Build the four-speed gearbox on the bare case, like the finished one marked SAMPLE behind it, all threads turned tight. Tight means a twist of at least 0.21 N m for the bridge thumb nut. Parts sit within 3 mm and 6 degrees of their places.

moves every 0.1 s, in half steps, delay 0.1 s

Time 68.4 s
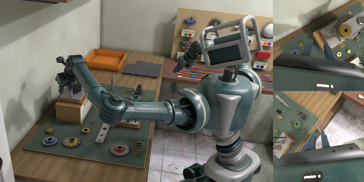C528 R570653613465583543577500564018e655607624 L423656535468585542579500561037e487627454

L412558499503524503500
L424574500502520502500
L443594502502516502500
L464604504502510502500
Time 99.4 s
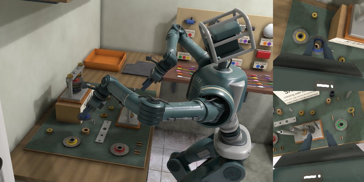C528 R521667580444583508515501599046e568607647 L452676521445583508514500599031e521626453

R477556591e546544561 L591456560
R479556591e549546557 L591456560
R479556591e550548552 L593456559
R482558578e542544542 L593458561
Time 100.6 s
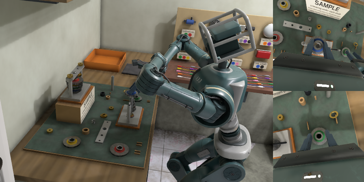C528 R514692612445583508515500599046e584626668 L504660554444583508514500599031e519608476

L500506500
hold
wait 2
L500500500
L500504500
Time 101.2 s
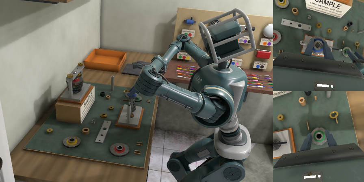C528 R514692612445583508515500599046e584626668 L504663554445583508515500599031e519609476

L500508498
L500510498
L500510500
L500508500
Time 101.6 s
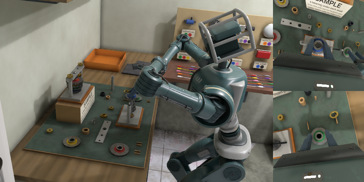C528 R514692612445583508515500599046e584626668 L504665554445583508515500599031e518610476

L500506500
L500504500
hold
hold
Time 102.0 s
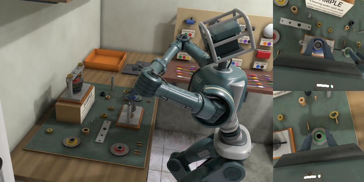C528 R514692612445583508515500599046e584626668 L504666554445583508515500599031e518611477

hold
L500508500
R500500500500500500495 L500522500
R500506500 L502542500
R500514498 L502556500
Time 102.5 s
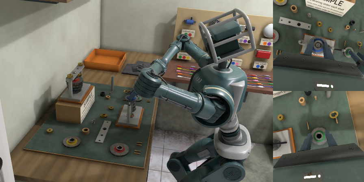C528 R514692612445583508515500599041e584626668 L504668554445583508514500599031e517612477

R498526498 L500564500e488526511
R498532498 L500566500e488528513
R498528498 L502562500e488530513
R500520498 L502552500e492526510
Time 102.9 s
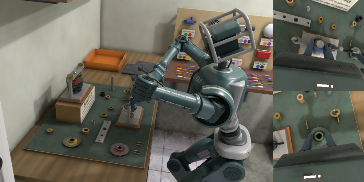C528 R514697612445583508515500599041e582628667 L504681554445583508514500599031e515618479

R500514498 L502536500
R500510500 L500520500
R500506500
hold
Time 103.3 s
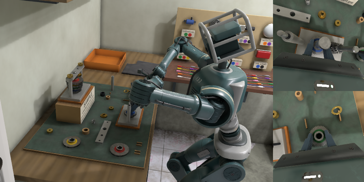C528 R513699612444583508515500599041e581630667 L504690554444583508514500599031e513622481

hold
R500506500502500498460
hold
hold
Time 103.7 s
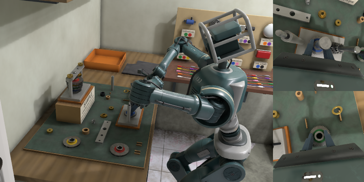C528 R513699611445583509515500599033e581630667 L504690554445583508514500599031e513622481

hold
L500500500500500500510
L500500500500500500507
hold
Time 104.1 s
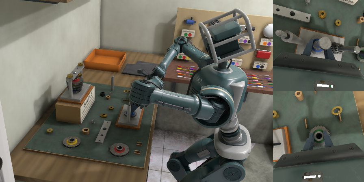C528 R513699611445583509515500599032e581630667 L504690554445583508514500599040e513622481

hold
L502498500
L508490498
R500504502 L516476497
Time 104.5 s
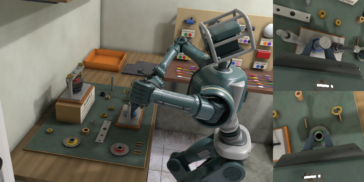C528 R513699611445583509515500599032e581630667 L505689554445583508514500599038e513622481

R500492502 L530452495
R500474500 L543428492
R499444494e505466497 L548408485
R499420486e505456493 L537400473
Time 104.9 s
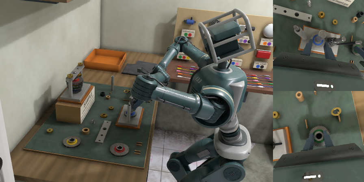C528 R513696611445583509515500599032e581629667 L512678552445583508515500599038e515617480

R495408470e497450486 L502404461
R492404457e484448473 L466416448
R490406445e476446464 L435438439
R491408439e470448457 L414458437
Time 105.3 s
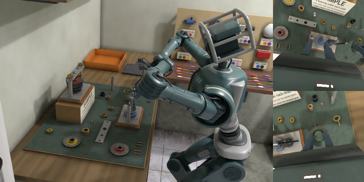C528 R513680606445583509515500599032e580619664 L512661545445583509515500599038e521608469

R490414435e469448454 L405476439
R489418431e468448448 L401486440
R487426423e466452440 L400500438
R488436417e463458432 L402512438498500500508
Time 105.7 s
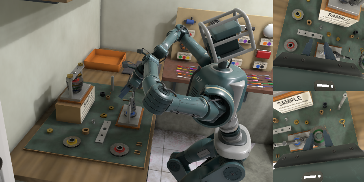C528 R510660591445583509515499599032e574608654 L490654531445583509515500599038e526613453

R486454409e458464423 L405526439
R487476403498500500500e455472418 L407536443500500502500
R486504399 L409548442
R487526403 L414556445
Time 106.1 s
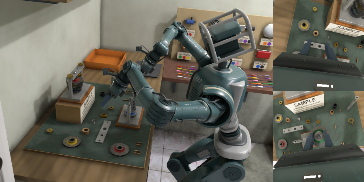C528 R507652571445583509515500599032e565600638 L470660518445583508515500599046e528621445

R490542416 L417564449
R492544434 L420568452
R495538460 L420568452
R499528484 L422570454e490520508
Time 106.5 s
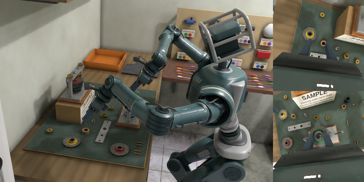C528 R505661555445583509515499599032e556602622 L453673507445583508515500599046e528628442

R500514498 L431572458e488522511
L446568469
L469554482
L489538496
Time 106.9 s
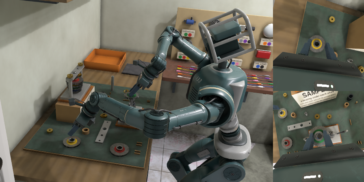C528 R505663554445583509515500599032e554603620 L439688499445583508515500599046e526633444

L498520502
hold
hold
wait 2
R500500500
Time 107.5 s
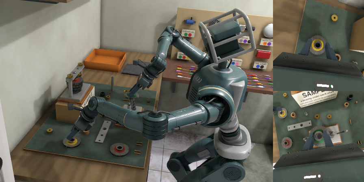C528 R505663554445583509515500599032e554603620 L439692499445583508515500599046e525635445

R500504500
R500508500
R500508500
R500508500
R502510500
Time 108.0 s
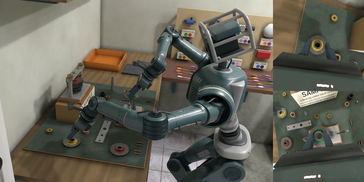C528 R505665554445583509515500599032e554604620 L439692499445583508515500599046e525635445

R502508500
R500504500
hold
hold
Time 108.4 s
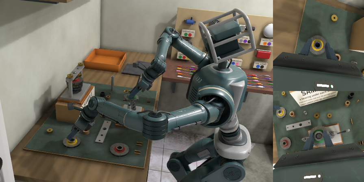C528 R505667554445583509515500599032e553605620 L439692499445583508515500599046e525635445

hold
R500512500 L500512500500500500495
R500528500 L498526500
R500550500 L498534502
R500562500e486522493 L498532502
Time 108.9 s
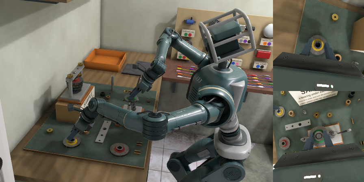C528 R505669555445583509515500599032e553606620 L439694499445583508515500599041e525636445

R502568500e486526491 L498524502
R502560500e486526491 L500516500498500500460
R502544500e489522496
R500524500e494514499
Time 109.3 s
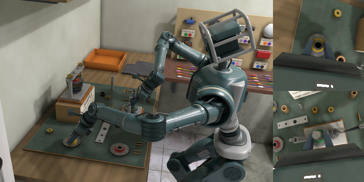C528 R505683555445583509515500599032e550612618 L438699499444583508515500599032e524638446

Re498506500
R500502500500500500510
R500500500500500500506
hold
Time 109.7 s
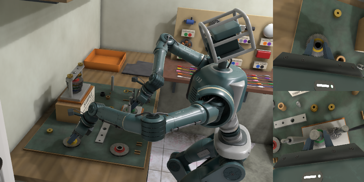C528 R505686555445583509515500599032e549614618 L438699499444583508514500599031e524638446

hold
R502498500 L500500500
R508488498 L502486500
R516476497 L505466503
R532452495 L514436515
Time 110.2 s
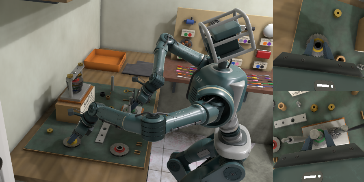C528 R505686555445583509515500599038e549613618 L439699499444583508514500599031e524638446

R546430496e524452507 L531418528
R552412505 L546410539
R547408518 L555410547e508458498
R521422551 L558412551
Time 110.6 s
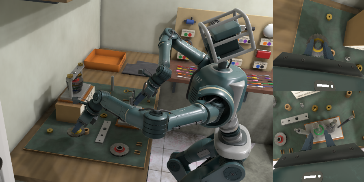C528 R514672554445583509515500599038e554605620 L445684504445583508515501599031e526633445

R493444581 L559412553
R469474599 L559414555
R453496603 L563416556
R445510602 L568424559
